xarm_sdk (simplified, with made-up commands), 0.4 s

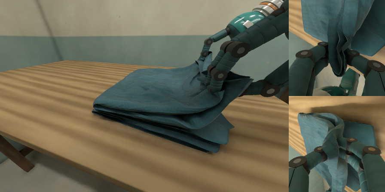R 519 -246 123, 24 60 -76, -25 -72 -65, 3, tips 0 -15 145, 12 6 146, -12 5 147. L 328 -144 126, 26 61 -75, -24 -71 -66, 2, tips 0 14 145, 12 -5 147, -12 -5 147. Base. Head -5 30. Camera 190 -8 189, 86 -8 -50, -9 -100 0
right.set_servo_cartesian([518.8, -245.5, 123.4, -139.7, -1.1, -20.1])
right.set_gripper_position(21)
right.move_thumb(0.0, -14.6, 145.4)
right.move_index(11.5, 6.3, 145.5)
right.move_middle(-11.5, 5.0, 146.7)
left.set_servo_cartesian([328.2, -143.6, 125.9, -138.5, -2.4, -20.6])
left.set_gripper_position(16)
left.move_thumb(0.0, 14.4, 145.2)
left.move_index(11.5, -4.9, 146.8)
left.move_middle(-11.5, -5.2, 146.7)
base.move(0.0, 0.0, 0.0)
head.move(-5.0, 29.9)

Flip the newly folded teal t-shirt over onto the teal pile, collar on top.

right.set_servo_cartesian([517.1, -247.7, 104.4, -138.8, -1.3, -20.1])
right.set_gripper_position(0)
right.move_thumb(0.0, 0.9, 138.4)
right.move_index(11.5, -3.6, 141.0)
right.move_middle(-11.5, -7.5, 140.6)
left.set_servo_cartesian([326.2, -146.7, 107.4, -137.7, -2.7, -20.7])
left.set_gripper_position(0)
left.move_thumb(0.0, -0.5, 138.2)
left.move_index(11.5, 7.6, 140.2)
left.move_middle(-11.5, 7.1, 140.5)
base.move(0.1, 0.1, 0.0)
